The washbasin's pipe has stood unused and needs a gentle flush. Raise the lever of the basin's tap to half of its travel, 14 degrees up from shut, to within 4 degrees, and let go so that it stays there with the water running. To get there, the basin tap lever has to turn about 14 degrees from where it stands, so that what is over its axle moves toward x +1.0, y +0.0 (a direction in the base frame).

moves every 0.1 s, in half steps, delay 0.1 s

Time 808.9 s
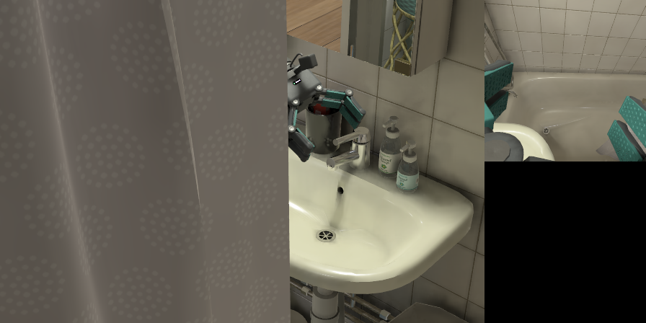C533 R533693553560548436422518441112e466556555

hold
R499504508500494500500
R500508519499486502497
R502516532496478505500
R505522544496470505500
R505524550496464505500e498510518
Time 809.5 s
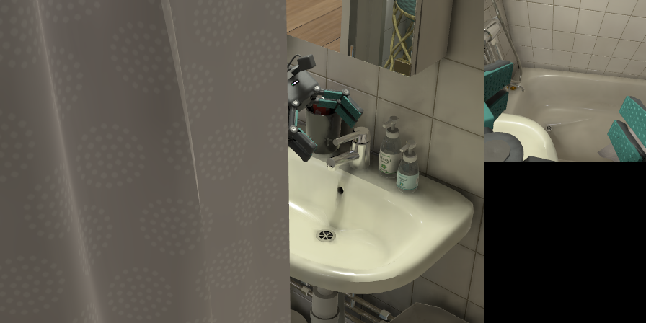C533 R534697560568549445431515429110e465557559

R502524551496462507494
R504526552498462508500
R504526552498462508500
R504526552498462508500
R504524552498462506495e510510508
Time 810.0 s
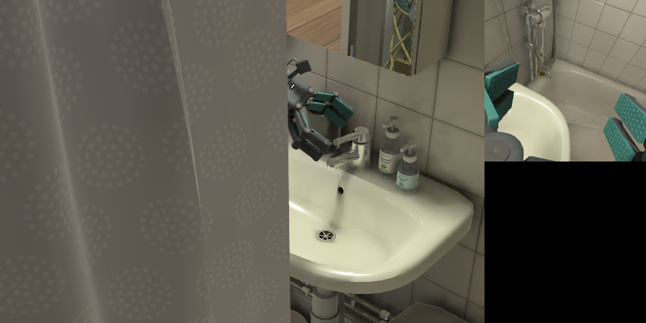C533 R535704574579552468459508409104e465560563

R504524552496462505500e515510505
R504526552496462507500
R502526551498462508500
R502526551498462508496
R502526551496462507500
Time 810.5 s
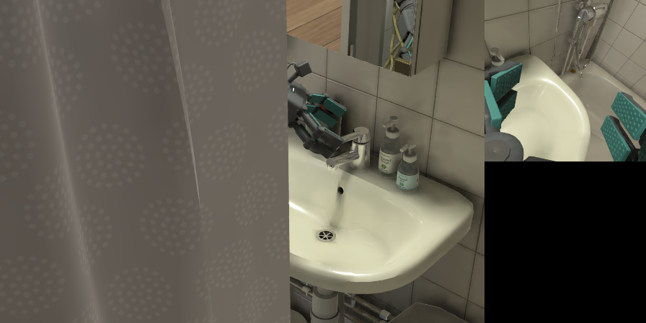C533 R537711588583556495491503400095e470563565

R505526550496462505500
R505524550498462506500
R502526551498462508496
R502526551498462508500
R504524552498462508500
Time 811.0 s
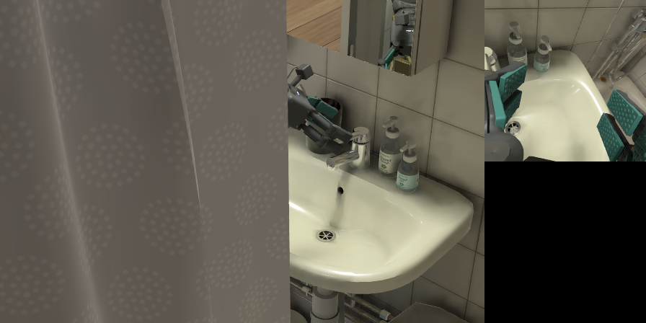C533 R538718601577561520525500403091e480567562

R505524550498462508497
R503526549496462507495
R503526549496462505500
R502524551498462508500e575526457
R502524547498466508500e586532442
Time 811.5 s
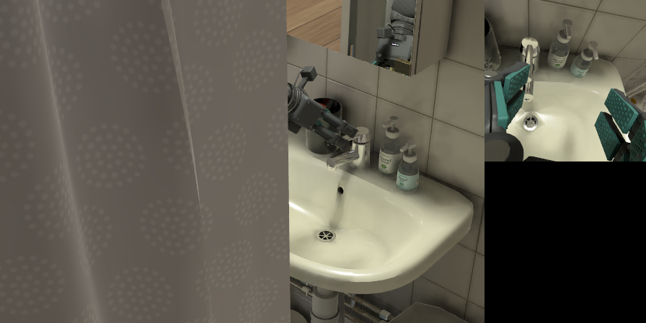C533 R539725615562567541556499417086e495572556

R504520539498470506500e586534438
R505516529499476504500e573534444
R503508524501482504497e555526455
R499506515501488503500e535518471
Re518508485
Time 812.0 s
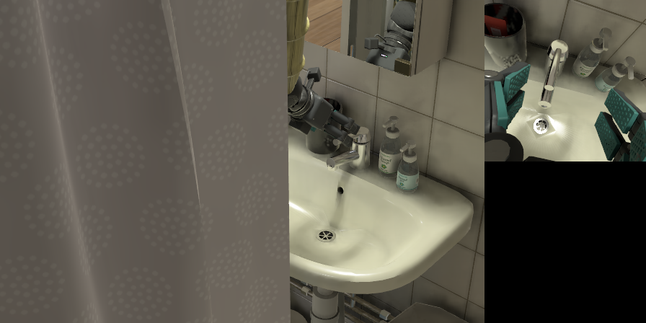C533 R540728623550569551571500430083e510579544

hold
hold
hold
hold
R500516513497500503491e513516504
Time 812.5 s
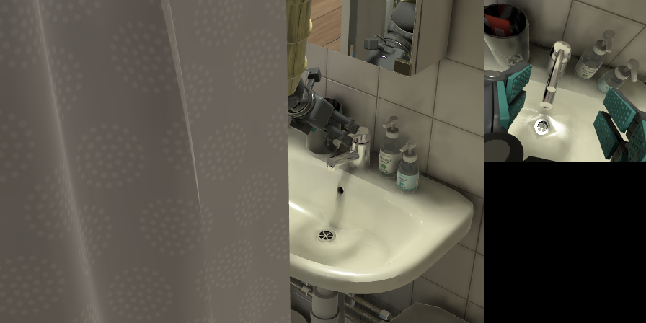C533 R540728623550569552572500431083e511580544

R502534526494500504474e527536509
R511550537491500508500e537550514
R517554544491500510479e526550530
R520546540491500508500
R519534533494498504495
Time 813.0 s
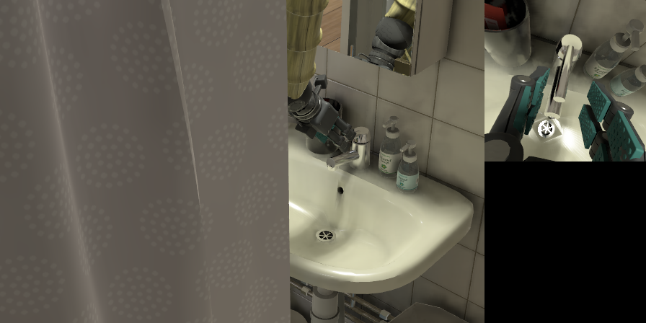C533 R543741632545576546572500430047e516590551

R513520523497498503500
R510512514497500503500
R506504506
hold
hold
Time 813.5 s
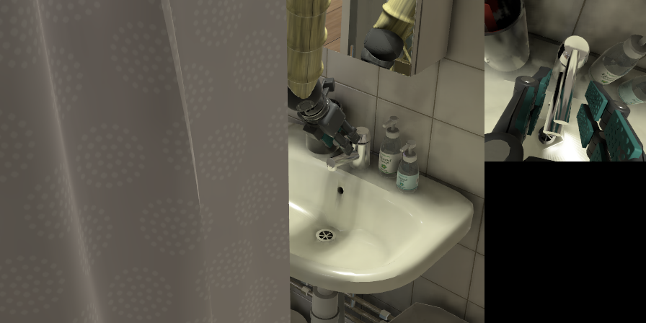C533 R546744636543578545572500431043e515593555

R500498500500500500465
hold
hold
hold
hold
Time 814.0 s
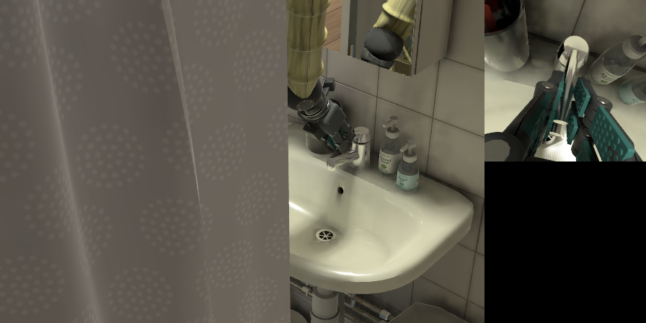C533 R546744636543578545572500431015e515592555

hold
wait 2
R499496502497500503500
R501490503491500508500
R503484505486500512500
R504480508485500514500
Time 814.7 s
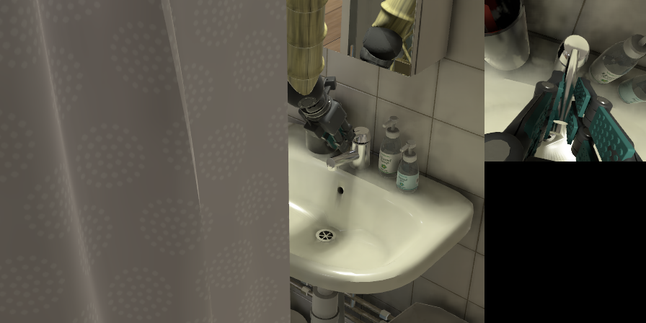C533 R546743636541581542572500431015e512590558

R503478509485498514500
R505478510486498512500
R504482508487500508500
R502486507492500506500
hold
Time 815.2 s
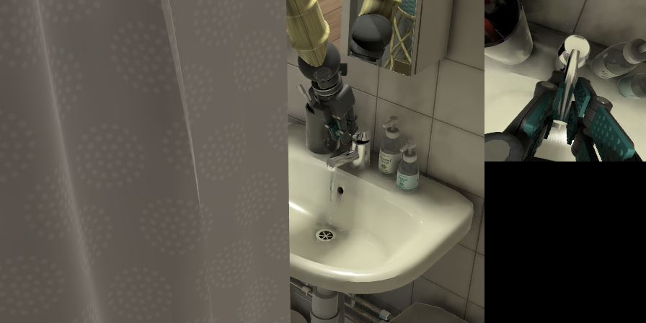C533 R548739637529591530572500431015e487584577

R499494502500500500500
hold
hold
R497496501501500498519
hold
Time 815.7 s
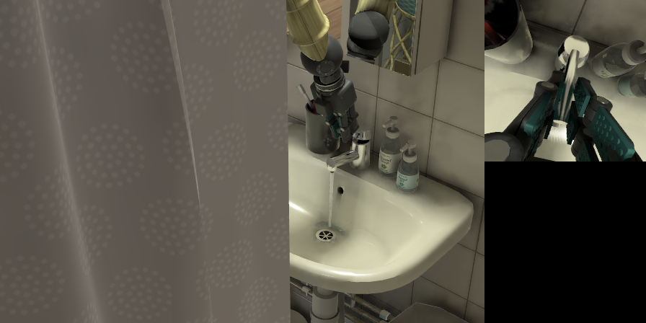C533 R548738638528592529572500431015e483584580

hold
hold
R499500497500500500523
R487500483506500496500
R471498467509500490533
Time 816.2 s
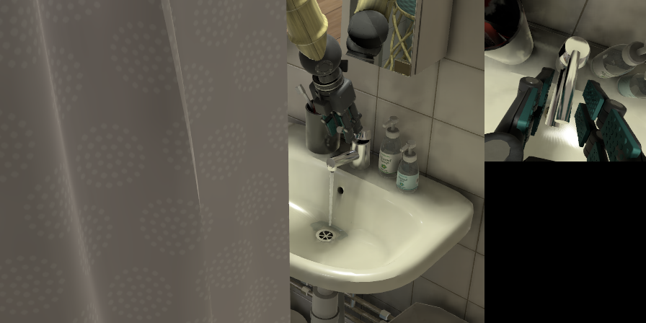C533 R548738638529591529572499431055e486583577

R461490453514500488500e594478388
R456486448518500485500e602488375
R450478448520500483522
R445470444521498482500
R448464447521498482523
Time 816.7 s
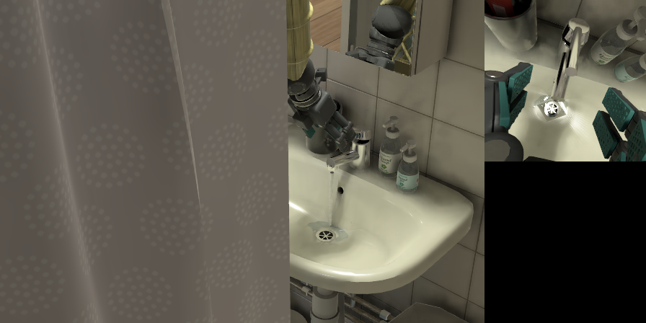C533 R537735626539583540572500431090e505579552

R459466459518500485500
R472478476511500491500
R488492492
hold
R500500500500500500500
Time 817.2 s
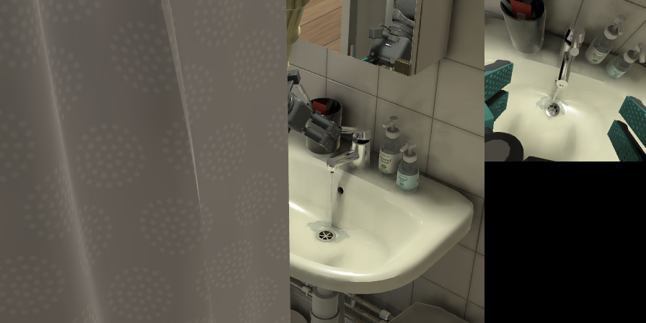C533 R528727617548572550573500431112e515580535

hold
hold
hold
hold
R500500500
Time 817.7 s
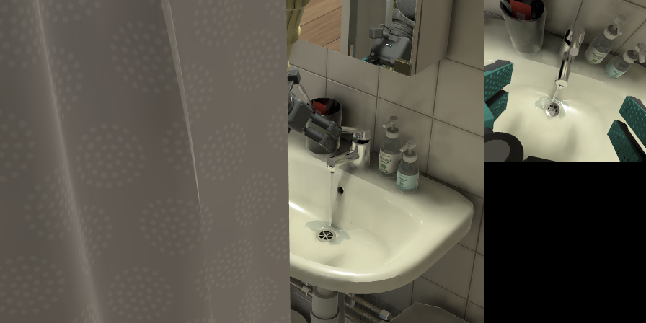C533 R528727617548572550572500431112e515580535

hold
hold
hold
hold
hold
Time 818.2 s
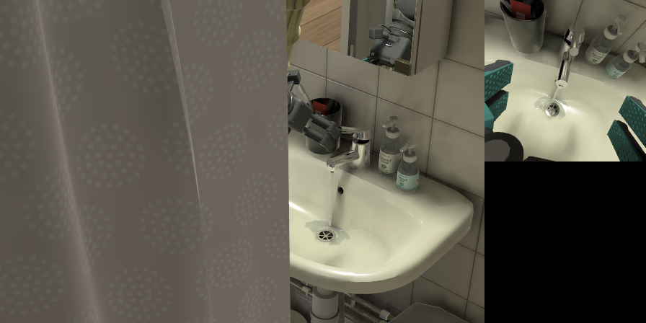C533 R528727617548572550573500431112e515580535

hold
hold
hold
hold
hold
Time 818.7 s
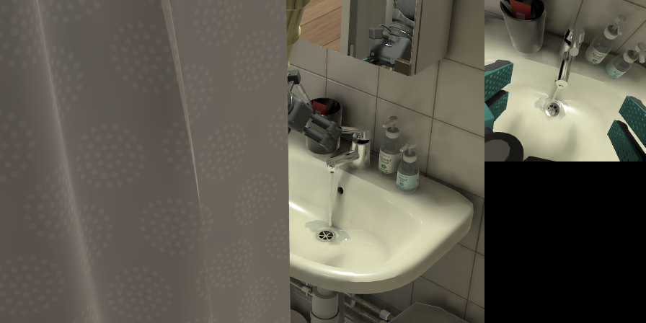C533 R528727617548572550573500431112e515580535

done
